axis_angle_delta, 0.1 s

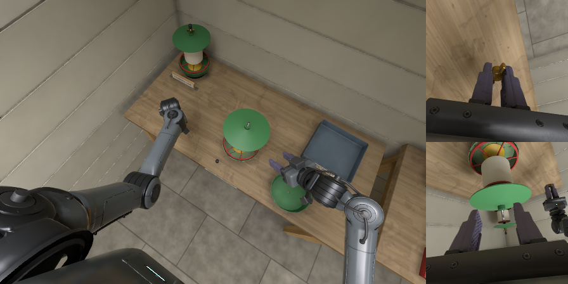R 498 -67 343, 35 61 -71, -87 50 0, 50. L 461 395 131, 0 -1 -100, -87 50 0, 18. Base. Camera 207 30 1016, 31 20 -93, 54 -84 0

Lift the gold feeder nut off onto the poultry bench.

right position: 0.0 0.0 0.0
left position: -0.4 0.4 -0.6; rotation: 0.31 0.04 0.95 0.7; gripper: 0.0
base: 0.0 0.0 0.0
